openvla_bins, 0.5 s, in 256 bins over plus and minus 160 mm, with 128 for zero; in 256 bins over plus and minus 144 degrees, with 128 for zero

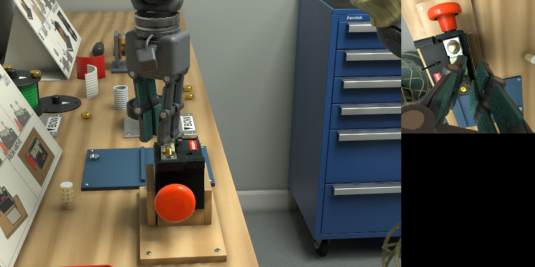R -62 -9 1003, 0 93 38, -90 -16 39, 16. Camera 525, 0 -93 -38

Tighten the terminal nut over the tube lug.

122 126 133 128 148 136 0
